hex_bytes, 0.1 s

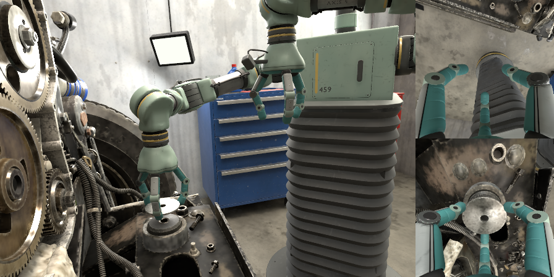R -127 287 586, 0 100 0, 86 0 -52, 76, tips 0 -46 146, 40 23 146, -39 23 146. L 161 86 589, 0 100 0, -86 0 52, 70, tips 0 44 147, 37 -21 147, -37 -21 147. Camera 377, -1 22 98, 100 6 0

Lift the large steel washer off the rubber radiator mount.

8038057FF80080080092880080080080080080080080080080080080080080080081C800800800800800800800800800
